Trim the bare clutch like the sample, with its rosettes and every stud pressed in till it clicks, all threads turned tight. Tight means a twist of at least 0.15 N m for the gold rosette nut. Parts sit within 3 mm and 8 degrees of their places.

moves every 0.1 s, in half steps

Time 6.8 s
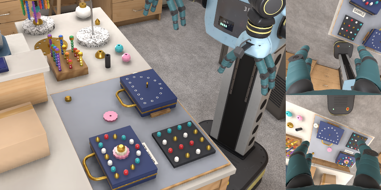C540 R520642521500600500573500431112t519434631i519566631m481566631r481434631e504602595 L571644445500600500427500569112t519566631i519434631m481434631r481566631e644604466

R501500503 L501498503
B499500505
B495501519
B489501537
B485501552
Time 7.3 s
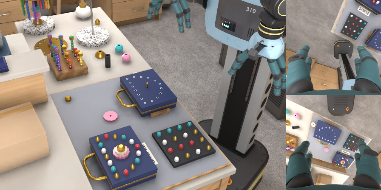C540 R525642517500600500577500437112t519434631i519566631m481566631r481434631e505602591 L582644444501600500422500563112t519566631i519434631m481434631r481566631e651604469

L510498503 B482501562
B481501565
B482501563
B485501554
R497500501 B488501541
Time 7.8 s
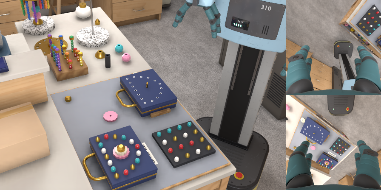C540 R547642507500600500589500455112t519434631i519566631m481566631r481434631e509602573 L618644448500600500411500545112t519566631i519434631m481434631r481566631e679604487

B493501523
hold
hold
hold
hold
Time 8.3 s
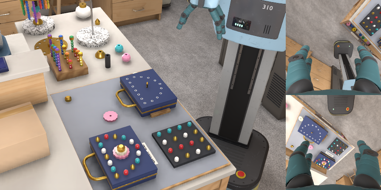C540 R549642505500600500590500457112t519434631i519566631m481566631r481434631e511602570 L621644449500600500409500543112t519566631i519434631m481434631r481566631e683604491

hold
hold
hold
hold
hold
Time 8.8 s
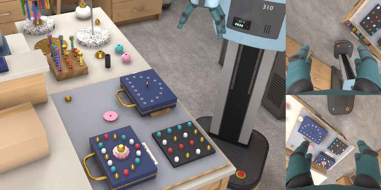C540 R549642506500600500590500457112t519434631i519566631m481566631r481434631e511602571 L621644449500600500409500543112t519566631i519434631m481434631r481566631e683604491

hold
hold
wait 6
R501500503t500506500i500494500m500494500r500506500
R501502503t500512500i500488500m500488500r500512500
Rt500511500i500489500m500489500r500511500
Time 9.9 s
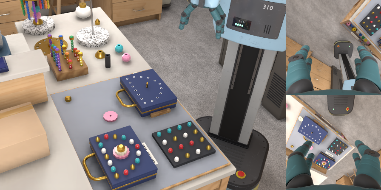C540 R549642506500600500590500457099t519443631i519558632m481558632r481442632e511602571 L621644449500600500409500543112t519566631i519434631m481434631r481566631e684604491

Rt500511500i500489500m500489500r500511500
Rt500511500i500489500m500489500r500511500
Rt500511495i500489497m500489497r500511497
Rt500511489i500490492m500490492r500510492
Rt500516482i500486485m500486485r500514485
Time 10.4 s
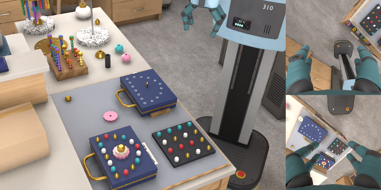C540 R549642506500600500590500457068t519459626i519543629m481543629r481457629e511602571 L621644449500600500409500543112t519566631i519434631m481434631r481566631e684604491

Rt500514485i500485483m500485483r500515483
Rt500510489i500488486m500488486r500512486
R500500504t500508494i500491490m500491490r500509490
Rt500508497i500492495m500492495r500508495
Rt500503499i500492497m500492497r500508497
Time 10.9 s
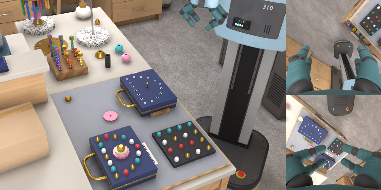C540 R549642506500600500590500457029t519479609i519524610m481524610r481476610e511602571 L621644449500600500409500543112t519566631i519434631m481434631r481566631e684604491

Rt500503500i500497499m500497499r500503499
R501498503t500502499i500497498m500497498r500503498
Rt500506497i500492496m500492496r500508496
Rt500502499i500496499m500496499r500504499
R502500501t500499501i500500501m500500501r500500501
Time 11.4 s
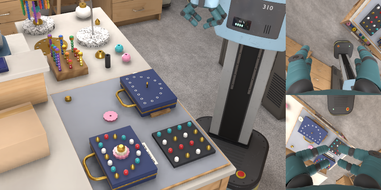C540 R549642506500600500590500457018t519483607i519517607m481517607r481483607e511602571 L621644449500600500409500543112t519566631i519434631m481434631r481566631e684604491

R500504491496504500500i500503502m500503502r500497502
R498510474489512499500
R493518449479520498500
R490526423468530497500e490520479
R488530397458538494500e487528473
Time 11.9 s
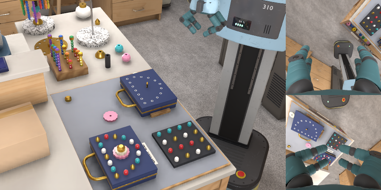C540 R548645496500599488585493447022t519481609i519519609m481519609r481481609e510604569 L621644449500600500409500543112t519566631i519434631m481434631r481566631e684604491

R485534373448544491500e483538467
R483532354438548486500e483544464
R484528339428550479500e479552462
R490520328420548468500e477560461
R499512326414542458500e478568459
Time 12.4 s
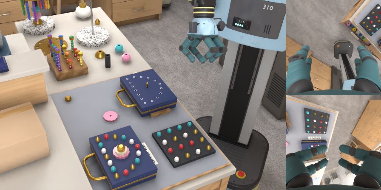C540 R545651463503584446559455433023t519481609i519519609m481519609r481481609e507612561 L621644449500600500410500543112t519566631i519434631m481434631r481566631e684604491

R514504334411532445500e477578461
R531496352410518435500
R556488378413500428500
R582482414420478425500e485594468
R609480455430456430500e491592469
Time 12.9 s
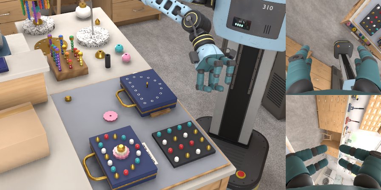C540 R553650436523539411524409466023t519481609i519520609m481520609r481481609e504629553 L621644449500600500409500543112t519566631i519434631m481434631r481566631e684604491

R628482496442436443500e499580470
R642490530456422464500e509566469
R646506557468412488500e517550468
R642526573480410512500e522536466
R628548579492416534500e528520463
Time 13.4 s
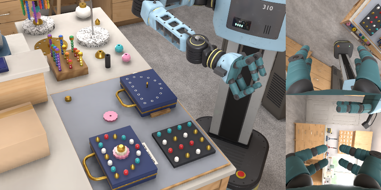C540 R582647441571503430507400503023t519481609i519520609m481520609r481481609e506641547 L621644449500600500410500543112t519566631i519434631m481434631r481566631e684604491

R604578578502424553500e534508461
R572604571512436569500e539500459
R536624557520448580500e540496462
R499632540525464587500e538498466
R466630523527482591500e537498467
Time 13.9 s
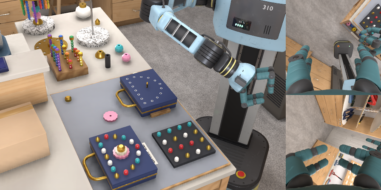C540 R596672456581550470554416507023t519481609i519520609m481520609r481481609e512641539 L621644449500600500410500543112t519566631i519434631m481434631r481566631e684604491

R436620507525498592500e536498469
R413602494520510591500e537492472
R400580484516520587500e536492474
R395556477511528582500e535494475
R394534475504534574500e528498481
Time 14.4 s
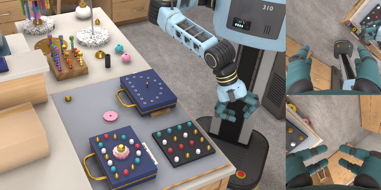C540 R579691454540588475590457493023t519481609i519520609m481520609r481480609e519641534 L621644449500600500410500543112t519566631i519434631m481434631r481566631e684604491

R401518474500536565500e527498482
R413504477496534556500e523498485
R424496481494530546500e521500486
R440490485494524537500e520498488
R457490491495518527500e513498493
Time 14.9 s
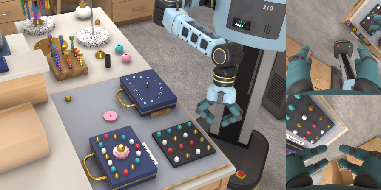C540 R559693448495595469595495470023t519481609i519520609m481520609r481480609e523641532 L621644449500600500409500543112t519566631i519434631m481434631r481566631e684604491

R473492495495512518500e510500494
hold
hold
hold
R499502502
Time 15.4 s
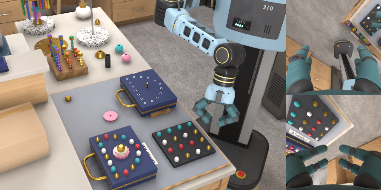C540 R557692447488594468594500467023t519481609i519520609m481520609r481480609e524640531 L621644449500600500409500543112t519566631i519434631m481434631r481566631e684604491

R499520502
R498544504
R498574504
R498596504
R500602504
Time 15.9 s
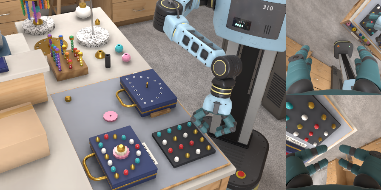C540 R557705447488594468594500467023t519481609i519520609m481520609r481480609e524645531 L621644449500600500409500543112t519566631i519434631m481434631r481566631e684604491

R500598504
R500580504
R501562503
R499536502
hold
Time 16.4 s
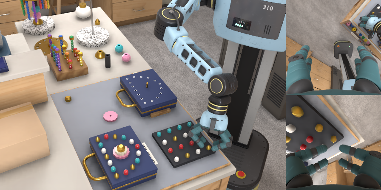C540 R557719447488594468594500467023t519481609i519520609m481520609r481480609e525653530 L621644449500600500409500543112t519566631i519434631m481434631r481566631e684604491

hold
hold
hold
R501512503t500505500i500495500m500495500r500505500
R502524505
R502526505t500505500i500495500m500495500r500505500
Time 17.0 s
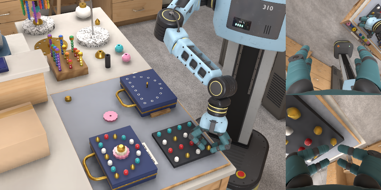C540 R557722447488594468594500467015t519485609i519516609m481516609r481484609e525654530 L621644449500600500409500543112t519566631i519434631m481434631r481566631e684604491

R502520505t500505500i500495500m500495500r500505500
Rt500505500i500495500m500495500r500505500
Rt500505500i500495500m500495500r500505500
Rt500499500i500501500m500495500r500505500
Rt500499500i500501500m500495500r500505500
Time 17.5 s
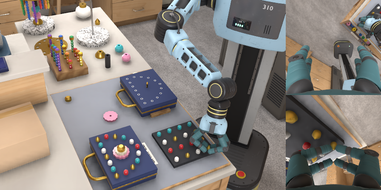C540 R557723448489594468594500467008t519489609i519512609m481509609r481491609e525655530 L621644449500600500410500543112t519566631i519434631m481434631r481566631e684604491

Rm500495501r500505501
Rt500501499i500498499m500500499r500500499
Rt500503499i500496498m500498498r500502498
Rt500502499m500499497r500501497
Rt500502499m500498498
R499496502r500502499
R499482502t500502499
R499462502
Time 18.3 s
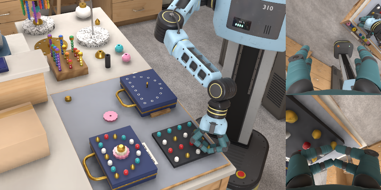C540 R557723448489594468594500467005t519490608i519511608m481507608r481493608e525655530 L621644449500600500409500543112t519566631i519434631m481434631r481566631e684604491

R495428504i500497499m500498499r500502499
R489404512i500498499r500501499
R464402535
R438420560t500502499i500497498r500502499
R411450580m500497498r500503498e411466573
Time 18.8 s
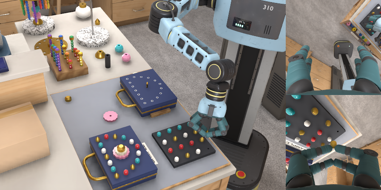C540 R554708450488594467594500467004t519490608i519510608m481507608r481493608e518647535 L621644449500600500409500543112t519566631i519434631m481434631r481566631e684604491

R397474591501498498500t500503499i500496498
R392492595t500503498i500495497m500496497r500504497
R391500599
R392502600t500504497i500494496m500495497r500505497
R392500600502500501500
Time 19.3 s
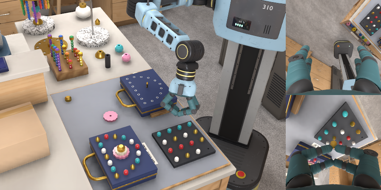C540 R531703470490594467595499468004t519491608i519511609m481506607r481494608e499645555 L621644449500600500409500543112t519566631i519434631m481434631r481566631e684604491

R392500600
R393502598
R401510591e470506611
R414522579e481504594
R440534555
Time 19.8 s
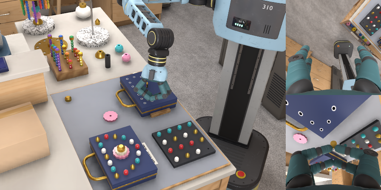C540 R511704487489594467595499468004t519491608i519511609m481506608r481494608e490646579 L621644449500600500409500543112t519566631i519434631m481434631r481566631e684604491

R465540534502498501500t500503498i500495497m500496498r500504498
R485532515t500502499i500497498m500498499r500502499
R496518507502500501500m500499499r500501499
hold
hold
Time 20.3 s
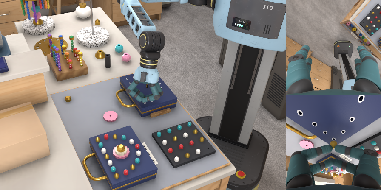C540 R505710493489594468595500468004t519491609i519511609m481506608r481494608e489647583 L621644449500600500409500543112t519566631i519434631m481434631r481566631e684604491

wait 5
R502498501
hold
hold
R500502500
R500508500
R500516500
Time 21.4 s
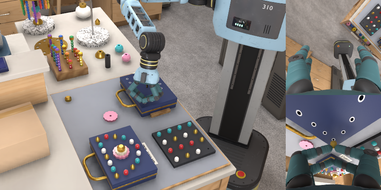C540 R505711492489594468595500468004t519491609i519511609m481506608r481494608e489648583 L621644449500600500409500543112t519566631i519434631m481434631r481566631e684604491

R500518500
R499514502
hold
hold
R502500501
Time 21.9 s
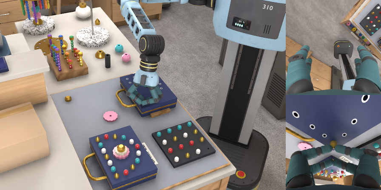C540 R505713492489594468595500468004t519491609i519511609m481506608r481494608e489648583 L621644449500600500409500543112t519566631i519434631m481434631r481566631e684604491

hold
hold
Rt500504497i500493495m500494496r500506496
R502498501t500507494i500488491m500490492r500510492
R502496501t500509493i500486489m500488490r500512490
R502500501m500488490r500512490
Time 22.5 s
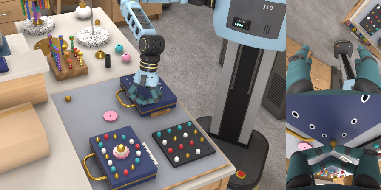C540 R505713492489594468595500468004t519491608i519511609m481505607r481495607e490648583 L621644449500600500409500543112t519566631i519434631m481434631r481566631e683604491

R502518501i500485488
R502536501
R502538501t500510492i500484487m500487489r500513489
R501536503t500512491i500482485m500485486r500515486
Rt500514490i500481484m500483483r500517483
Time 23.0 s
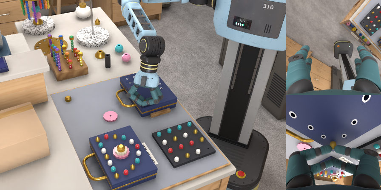C540 R505714492489594468595500468004t519490606i519510606m481505607r481495607e490649582 L622644450500600500410500543112t519566631i519434631m481434631r481566631e683604491

Rt500516488i500479481m500481479r500519479
Rt500517486i500477478m500480476r500521476
Rt500518484i500476475m500478473r500522473
R501522503t500510493i500486489m500487488r500513488
R501508503t500500501i500501500m500500501r500499500
R502490501t500498500i500502500m500502500r500498500
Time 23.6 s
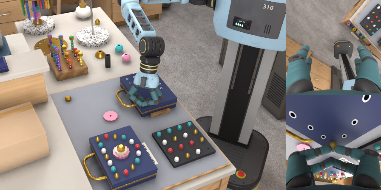C540 R505715492490595469595500468005t519490606i519510605m481506608r481494608e490649581 L621644449500600500409500542112t519566631i519434631m481434631r481566631e683604491

R503466499t500496501i500504501m500504500r500496500
R512448477t500490502i500509502m500512500r500489500
R525448443t500493502i500507503r500489501
R538462409m500509501r500491501
R545480386500502500500t500499501i500502502e533490380
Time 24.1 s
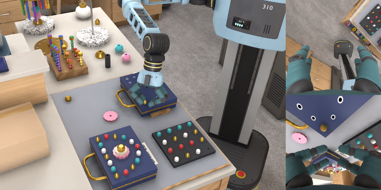C540 R509707482489594468595500468021t519481608i519518608m481518608r481482609e491647575 L621644449500600500409500543112t519566631i519434631m481434631r481566631e684604491

R546502380e544498376
R546524384i500501501e552506383
R538550409497502501500m500501500
R527572440
R513580471
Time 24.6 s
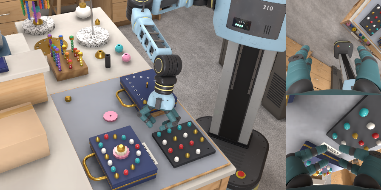C540 R517715462489594469594500467022t519481609i519519609m481519609r481481609e500649553 L621644449500600500410500543112t519566631i519434631m481434631r481566631e684604491

R506572489
R501552498
R501530503
R501512503
hold
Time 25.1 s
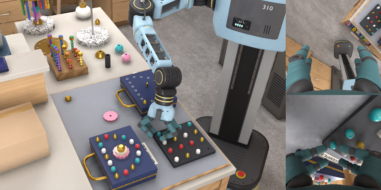C540 R517723462489594468594500467022t519481609i519519609m481519609r481481609e502654551 L621644449500600500409500543112t519566631i519434631m481434631r481566631e684604491

hold
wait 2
R501502503t500504500i500495500m500495500r500505500
R500504504
R500504504t500504500i500495500m500495500r500505500
Rt500504500i500495500m500495500r500505500
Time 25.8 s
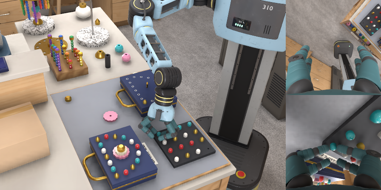C540 R517724462489594468594500467013t519485609i519514609m481514609r481486609e502654551 L621644449500600500409500543112t519566631i519434631m481434631r481566631e684604491

Rt500504500i500495500m500495500r500505500
Ri500500501m500495500r500505500
Rt500499500i500501500m500495500r500505500
Rm500495500r500505500
Rm500495500r500505500
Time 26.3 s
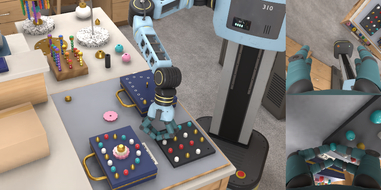C540 R517724462489594468594500467011t519486609i519513609m481508609r481492609e502654551 L621644449500600500409500543112t519566631i519434631m481434631r481566631e684604491

Rt500501499i500498499m500500499r500501499
Rt500503499i500496498m500498497r500502497
Rt500504498i500494497m500496496r500504496
Rt500504498i500494497m500495496r500505496
Rt500504498i500494497
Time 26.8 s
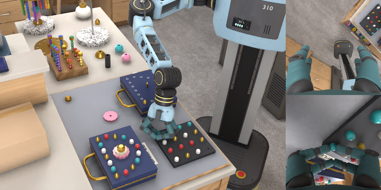C540 R517724462489594468594500467008t519487608i519512608m481506607r481494608e502654551 L621644449500600500409500543112t519566631i519434631m481434631r481566631e684604491

R499492502
R501482503
R501462503
R501440503
R497416510500498500500
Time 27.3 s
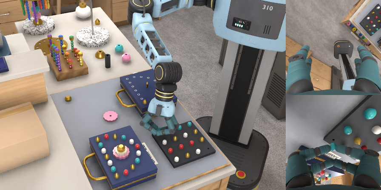C540 R517718462489594468594500467008t519488608i519512609m481506607r481494608e501652552 L621644449500600500409500543112t519566631i519434631m481434631r481566631e684604491

R493402521500496500500
R482414552500494500500
R471436582500492500500e461472576
R461464606500492500500e456478603
R456482617500492500500e459492614
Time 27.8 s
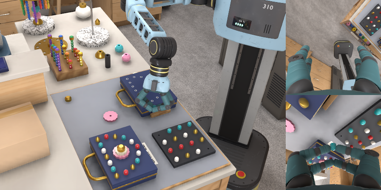C540 R512704475490594466596500471008t519488608i519512609m481506607r481494608e494645564 L621644449500600500409500543112t519566631i519434631m481434631r481566631e684604491

R456498619503492499500e467504616
R458504616503492499500e477506614
R464518601503492499500
R471532582
R481544555
